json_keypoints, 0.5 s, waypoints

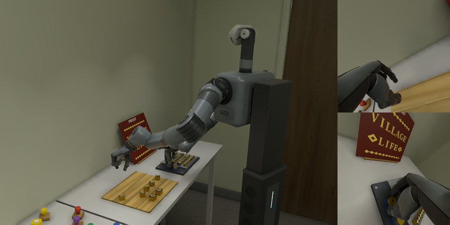R 405 179 840, 2 -2 -100, 85 -52 3, 23, tips 14 26 123, 25 66 125, 6 65 124, -13 40 60. L 366 530 934, 3 1 -100, -79 -61 -4, 16, tips 16 -24 123, 25 -68 125, 6 -44 75, -13 -40 66. Base. Camera -853 1256 1613, 73 -62 -27, -64 -77 2
{"right": {"points": [403.3, 182.1, 960.4, 387.0, 190.3, 839.8, 423.4, 168.0, 841.0], "thumb": [14.4, 26.3, 123.3], "index": [25.2, 66.0, 124.7], "middle": [5.6, 65.0, 123.6], "ring": [-13.3, 40.5, 59.9]}, "left": {"points": [362.0, 528.3, 1053.9, 351.8, 519.0, 933.3, 380.3, 540.9, 934.6], "thumb": [16.4, -23.7, 123.3], "index": [25.5, -68.5, 124.9], "middle": [5.6, -43.7, 74.7], "ring": [-13.1, -40.2, 66.5]}, "base": [0.0, 0.0, 0.000]}

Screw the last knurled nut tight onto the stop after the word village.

{"right": {"points": [403.1, 181.3, 961.2, 381.8, 183.1, 840.9, 427.9, 176.9, 841.6], "thumb": [14.6, 25.4, 123.3], "index": [25.3, 69.0, 124.6], "middle": [5.6, 67.7, 124.3], "ring": [-13.3, 40.5, 63.9]}, "left": {"points": [361.4, 528.2, 1052.8, 350.9, 518.6, 932.2, 380.1, 541.0, 933.5], "thumb": [16.4, -23.8, 123.3], "index": [25.3, -68.6, 124.9], "middle": [5.6, -43.6, 74.3], "ring": [-13.2, -40.5, 66.3]}, "base": [-0.1, 0.0, 0.000]}
